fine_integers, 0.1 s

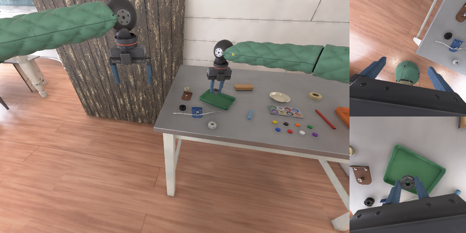R 885 -226 65, 0 0 -100, 0 -100 0, 35. L 691 152 225, 0 0 -100, 0 -100 0, 110. Camera 149 -1 504, 76 0 -65, -1 -100 0
88463,-22645,6452,-31411,8,-56,3480,69089,15213,22497,-31401,-6,25,11000

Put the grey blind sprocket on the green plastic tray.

88253,-24285,4684,-31442,7,-34,2493,69090,15160,22508,-31400,0,14,11000
